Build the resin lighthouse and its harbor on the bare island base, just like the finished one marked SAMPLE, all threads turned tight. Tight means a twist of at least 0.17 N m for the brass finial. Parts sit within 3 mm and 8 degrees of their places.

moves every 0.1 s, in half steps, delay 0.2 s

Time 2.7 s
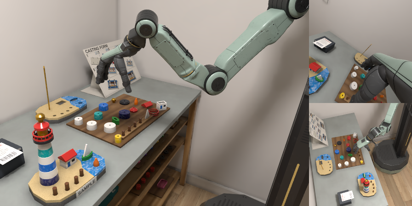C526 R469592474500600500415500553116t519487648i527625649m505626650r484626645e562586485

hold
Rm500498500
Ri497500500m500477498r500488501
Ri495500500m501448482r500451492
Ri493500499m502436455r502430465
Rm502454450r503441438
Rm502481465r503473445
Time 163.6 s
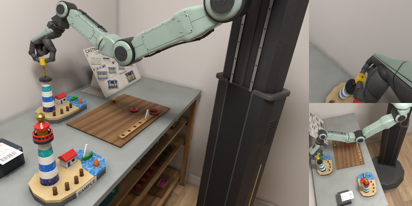C526 R381595534501599487404504529011t523535629i524576631m508554576r487552567e481566496

R500514500501500502500
R500514500
R500520500
R500532500
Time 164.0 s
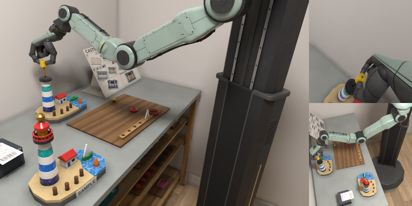C526 R381598534496599489404500529011t523535629i524576631m508554576r487552567e484570495

R502542499
R500542500
R498532501
R500522500
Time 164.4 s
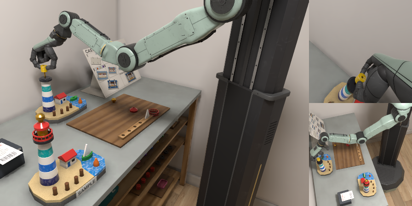C526 R381604534497599489404500529011t523535629i524576631m508554576r487552567e485572494

R502514499
R502508499
hold
hold
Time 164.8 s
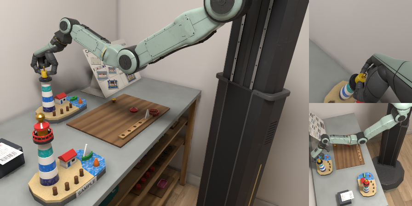C526 R381610534496599489404500529011t523535629i524576631m508554576r487552567e486573494

hold
Rt499502500i500494499
Rt501495509i498505511m500500502r500500501
Rt498480518i496526519m500499506r500498504
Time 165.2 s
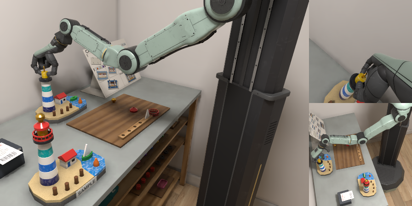C526 R381610534496599489404500529011t523535629i524576631m508554576r487552567e486573493

Rt498465518i496542516m500499510r500497507
Rt499464510i498537506m500499510r500497508
Rt500476502m500500507r500498508
Rt499486498i501509497m500500504r500500506
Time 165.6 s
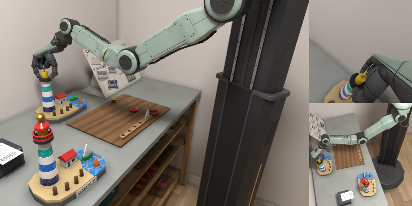C526 R381610534496599489404500529044t521515647i520602651m508553582r487550571e486573493

hold
hold
R503482512t499505501i499499500
R508466525t500510501i499496500
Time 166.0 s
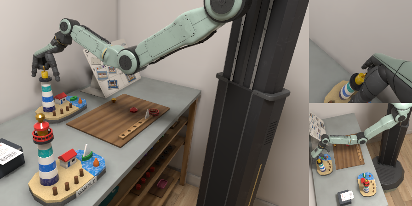C526 R381610534496599489404500529080t520488648i520620650m508552590r487549580e486573493

R517466541t500512501i500494500
R530476550500502500500t500511500i500494499
R546490540500504500500t500504500
R563506525498506501500t500505500
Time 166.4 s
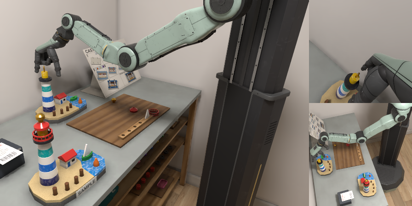C526 R384604541496599490404499530064t520499649i520611652m508552590r487549580e487571498

R584516513498510501500i500502499
R598522511498512501500i500498500
R604526508497512499500t500502500i500497500m500500499r500500499
R605526506497512499500t500506500i500493500m500500497r500500497
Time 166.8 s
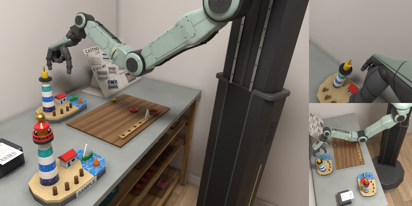C526 R400606547494599489407498536058t520505649i520610650m508552590r487549580e498583497

R605528506497510499500t499500500i500499500m499500500r500499500
R604530504497510499500t500499500m500500501r500500501
R603530502497512499500m500500502
R604530504497512499500t500499500
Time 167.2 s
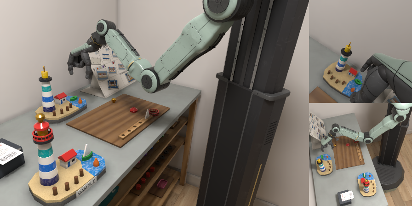C526 R420611548493599489410498543052t520508649i520605650m508552588r487548578e510594494

R604530504497512499500
R603532502497512499500
R605532501497512499500
R605530501498512501500
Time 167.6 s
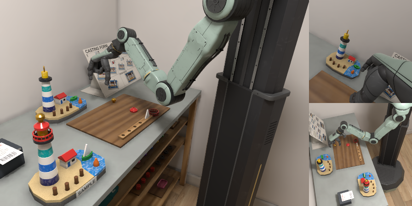C526 R443617549491599488414498551055t520506649i520607650m508552590r487549580e526603487

R603530502498512501500
R603532502497512499500
R603534502497510499500
R603534502497510499500
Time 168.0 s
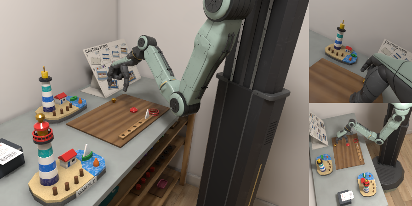C526 R466624549488599488419497559055t520506649i520607650m508552590r487549580e540610478

R603534502498512501500
R601536503498512501500
R597536503497512499500
R589538502499510498500
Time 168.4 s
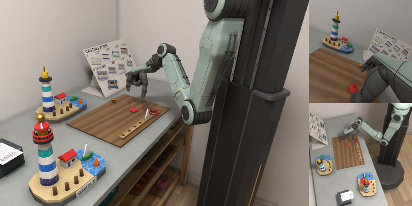C526 R492632550485598488426497567055t520506649i520607650m508552590r487549580e552614465

R573538501500508500500
R555534500500508500500
R531530501499504498500
R513526500
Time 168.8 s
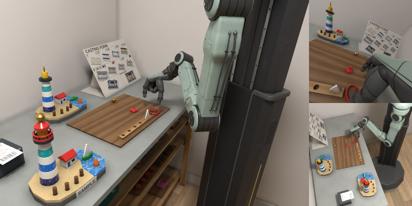C526 R509639550484598488430497572055t520506649i520607650m508552590r487549580e555615459

R503514501
hold
hold
hold
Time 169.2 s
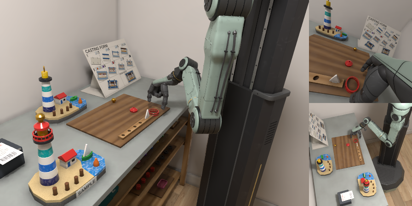C526 R513644550484598488432498573055t520506649i520607650m508552590r487549580e556615457

R494512496t500503500i500498500
R489528492t500504500i500496500
R489536492t500504500
R493534494t500504500i500496500
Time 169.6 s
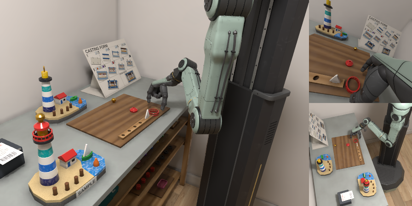C526 R512647549484598488432498573052t520508649i520605650m508552590r487549580e556615455

R496530495t500504500i500496500
R499522498t500504500i500496500
R500510500t500504500i500496500
R500502500500502500500t500504500i500496500
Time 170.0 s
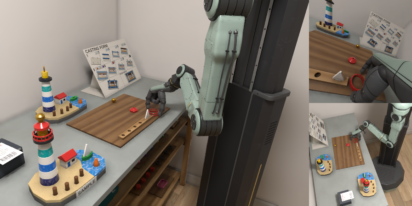C526 R511654548484598488432498573045t520512649i520600650m508552590r487549580e556615453

Rt500504500i500495500
Rt500504500i500495500
Rt500504500i500495500
Rt500504500i500495500
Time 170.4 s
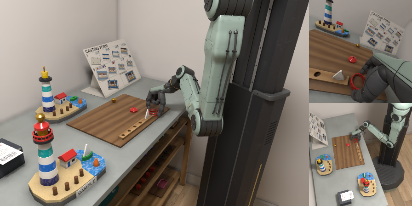C526 R511654548484598488432498573038t520517649i520595650m508552590r487549580e556615453

Rt500504500i500494500
Rt500501500i500497500
Rt500505499i500494499m500500498r500500498
Rt500510498i501491498m500499496r500500496
Ri501491498
Rt500512499i501489499m500500496r500500496
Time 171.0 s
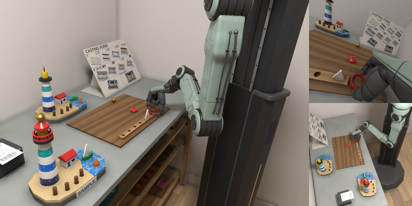C526 R511654548484598488432498573034t519519649i519590650m508552589r487549579e556615453

Ri501489499m500500496r500500497
Rt501511499m500500496r500500497
Rm500500496r500501497
R500498500
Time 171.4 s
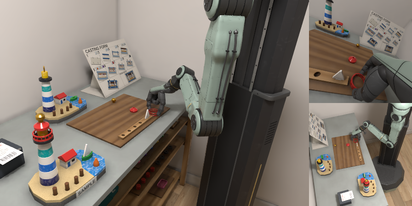C526 R511654548484598488432498573032t519520649i519590650m508552583r487549574e556615453

R500492500m500500496r500501497
R500474500
R500456500m500501497r500501497
R496442500
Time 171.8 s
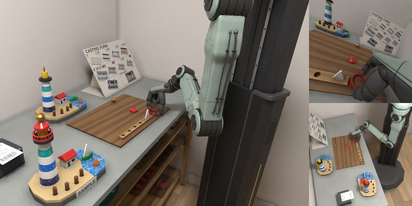C526 R511654548484598488432498574032t520520649i519590650m508552579r487550571e556615453

R484436499500498500500
R464442495m500501499r500501499
R444452494500496500500
R425454491500494500500
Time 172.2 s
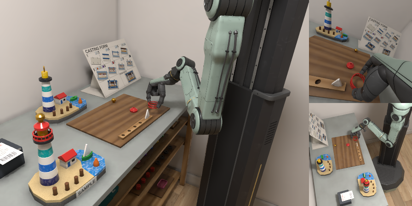C526 R509641548484598488432498573033t520520649i519590650m508553576r487551568e556615456

R413452490498494501500
R409452490498494501500
R407454491
R404456490501496502500
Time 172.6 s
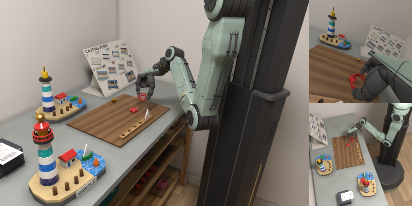C526 R493631546485598488429498571033t520520649i519590650m508554576r487552567e552614463

R404456490501494502500
R406458489499494503500
R406458489499494503500
R406458489500494500500t499511498i502489498
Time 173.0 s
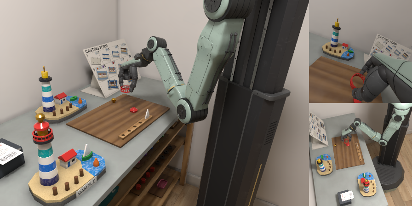C526 R470619544486598487426498568033t520520649i519590650m508554576r487552567e541611475

R406458489500494500500
R404458490501494502500
R404458490501494502500
R404458490501494502500
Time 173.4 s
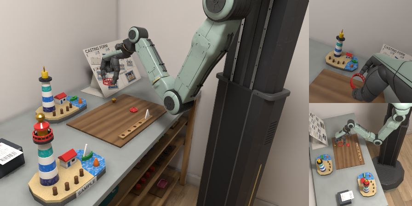C526 R451611542487598486424499565033t519520648i520590650m508554576r487552567e530607481

R405460487501494502500
R405460487501494502500
R404460490499496503500t501511499
R404460490501496502500
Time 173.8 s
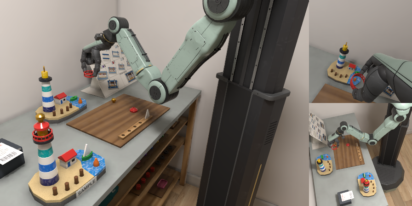C526 R429602539487598486421499561033t518520648i520590650m508554576r487552567e515599488

R404462490501494502500
R404464490501494502500
R404468490501494502500
R413474490501496502500
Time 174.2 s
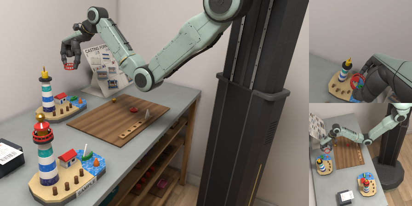C526 R408593537488598485418499557033t519520648i520589650m508554576r487552567e500588492

R423480492501496502500
R439490493
R457502498502498504500
R478514500
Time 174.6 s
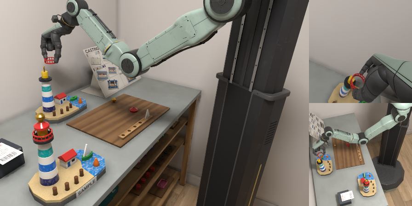C526 R386587534489598484416499554033t519520648i520589650m508554576r487552567e485573493

R494520501
R500514500t502511499
hold
hold
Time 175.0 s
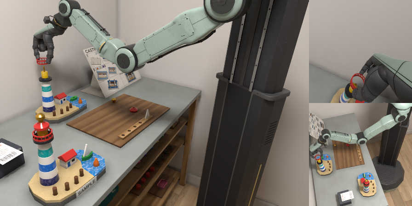C526 R381590534488598484415498553033t519520648i520589650m508554576r487552567e484572492

hold
R501508502499500498500
R499514503496500497500
R499516503
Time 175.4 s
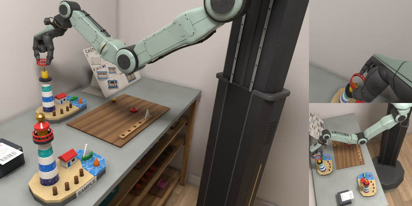C526 R381590534488598485415498553033t520520649i520589650m508554576r487552567e484572492

R501514502
R502516499
R502520499
R500534500
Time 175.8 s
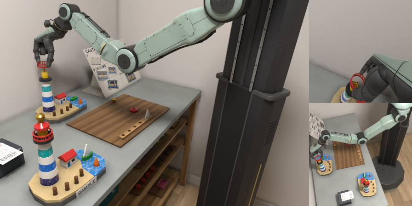C526 R381594534489598483415500553033t520520649i520589650m508554576r487552567e485573493

R500546500
R500546500
R500536500
R499524498
